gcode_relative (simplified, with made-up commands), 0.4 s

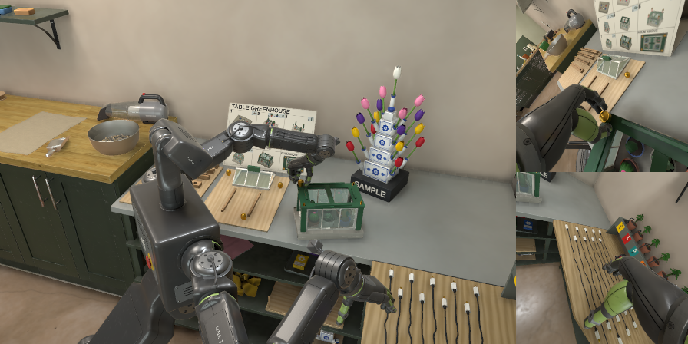R 334 -420 253, 0 0 -100, 100 0 0, 96, tips 15 -12 123, 21 106 124, 4 106 125, -13 107 122, -28 104 102. L 573 232 167, 0 0 -100, 39 -92 0, 28, tips 15 -25 124, 24 -69 125, 6 -69 125, -9 -40 66, -21 -39 60. Base. Camera -181 -924 1065, 38 76 -53, 89 -45 -1

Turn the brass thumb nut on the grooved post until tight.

T1 G91 G1 X-0.2 Y0.5 Z0.3
T2 G91 G1 X1.4 Y0.0 Z-0.9 A0.1 B-0.2 C-1.2 S22.1
T2 M100 (thumb) -0.1 -5.2 0.0
T2 M100 (index) 0.0 4.1 0.0
T2 M100 (middle) 0.0 5.1 0.0
